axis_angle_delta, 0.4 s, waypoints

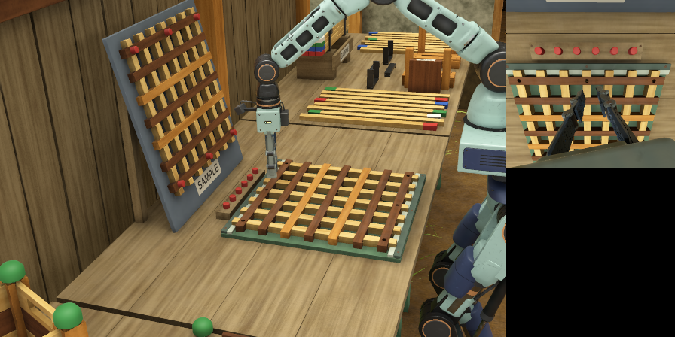R 585 168 95, -1 0 -100, 26 -96 0, 28. Base. Camera 7 1740 873, 34 -84 -42, -94 -35 -6

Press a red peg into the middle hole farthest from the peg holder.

position: 9.0 -1.3 -1.4; rotation: -0.02 0.00 -1.00 15.3
base: 0.0 0.0 0.0
